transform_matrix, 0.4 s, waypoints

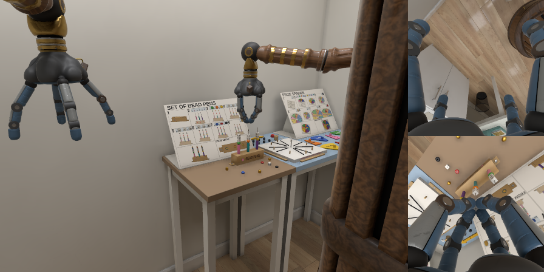R 599 -105 999, 0 0 -100, 98 19 0, 8, tips 0 -14 178, 13 -1 178, 0 14 178, -14 0 179. L 420 572 1090, 0 0 -100, 26 -97 0, 195, tips 0 110 179, 110 0 179, 0 -110 179, -110 0 179. Base. Camera -261 470 1225, 89 -37 -28, -39 -92 -2
right matrix: -0.188 0.982 0.003 0.599 0.982 0.188 0.003 -0.105 0.002 0.003 -1.000 0.999; gripper: 0.008; thumb: 0.000 -0.014 0.178; index: 0.013 -0.001 0.178; middle: 0.000 0.014 0.178; ring: -0.014 0.000 0.179
left matrix: 0.965 0.262 -0.002 0.420 0.262 -0.965 0.000 0.572 -0.002 -0.001 -1.000 1.090; gripper: 0.195; thumb: 0.000 0.110 0.179; index: 0.110 0.000 0.179; middle: 0.000 -0.110 0.179; ring: -0.110 0.000 0.179
base: 0.000 0.000 0.000

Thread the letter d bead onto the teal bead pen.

right matrix: -0.190 0.982 0.000 0.599 0.982 0.190 0.000 -0.105 0.000 0.000 -1.000 0.977; gripper: 0.000; thumb: 0.000 -0.010 0.176; index: 0.007 0.000 0.175; middle: 0.000 0.007 0.175; ring: -0.007 0.000 0.175
left matrix: 0.967 0.256 -0.007 0.420 0.256 -0.967 0.000 0.572 -0.007 -0.001 -1.000 1.090
